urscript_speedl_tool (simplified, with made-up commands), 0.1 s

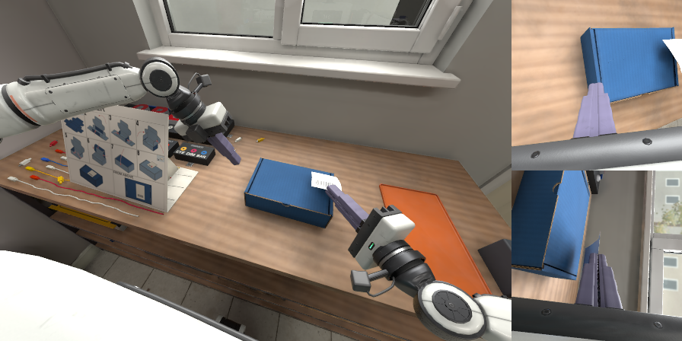R 197 358 279, -26 17 95, 6 -98 20, 0. L -58 341 381, 47 88 9, 86 -43 -28, 0. Base. Camera 1278, 0 71 70, 100 0 0

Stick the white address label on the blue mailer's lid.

right: speedl(in_tool([0.147, -0.003, 0.120, 0.00, 0.00, 0.00]), a=5)
right: rq_move(246)
left: speedl(in_tool([0.069, 0.184, 0.123, 0.45, -0.24, 0.08]), a=5)
left: rq_move(255)
set_base([0.000, 0.000, 0.00])
